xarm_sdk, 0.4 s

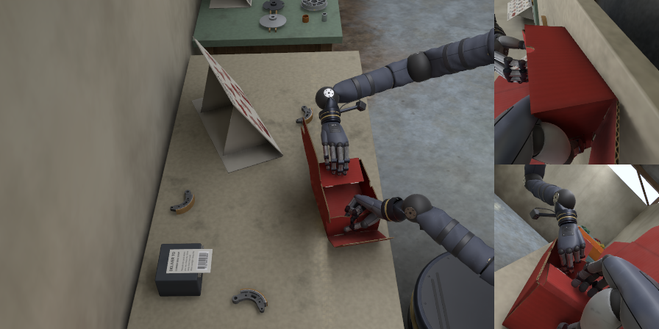R 555 -77 78, -2 48 -88, -17 86 48, 53, tips 15 8 125, 21 76 126, 4 77 126, -12 75 122, -28 76 109. L 542 109 32, 73 24 -64, -28 96 4, 0, tips 12 -37 124, 23 -51 124, 7 -50 124, -10 -43 56, -22 -42 51. Base. Camera 666 1131 1251, 10 -72 -69, -100 -7 -7
right.set_servo_cartesian([555.1, -76.8, 78.1, 151.5, 3.5, -170.8])
right.set_gripper_position(468)
right.move_thumb(15.4, 8.3, 124.6)
right.move_index(21.1, 75.7, 125.5)
right.move_middle(4.4, 76.6, 125.6)
right.move_ring(-12.3, 74.9, 121.8)
right.move_little(-27.8, 75.8, 109.2)
left.set_servo_cartesian([542.2, 109.2, 31.8, 176.6, 50.3, -166.3])
left.set_gripper_position(0)
left.move_thumb(12.5, -37.4, 123.7)
left.move_index(23.3, -50.8, 124.0)
left.move_middle(6.9, -50.1, 124.1)
left.move_ring(-10.2, -43.0, 56.0)
left.move_little(-21.9, -41.7, 50.6)
base.move(0.0, 0.0, 0.0)

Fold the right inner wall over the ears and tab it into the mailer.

right.set_servo_cartesian([562.8, -74.7, 45.4, 167.0, 10.6, -171.1])
right.set_gripper_position(367)
right.move_thumb(15.4, 18.9, 124.0)
right.move_index(21.2, 71.7, 124.8)
right.move_middle(4.0, 77.4, 124.6)
right.move_ring(-12.3, 73.2, 121.8)
right.move_little(-27.9, 74.8, 109.2)
left.set_servo_cartesian([542.1, 111.8, 20.8, 176.2, 51.4, -166.5])
left.move_thumb(16.6, -56.7, 115.9)
left.move_index(21.6, -44.8, 121.4)
left.move_middle(5.4, -40.9, 119.7)
left.move_ring(-10.6, -42.5, 55.7)
left.move_little(-21.5, -41.7, 50.5)
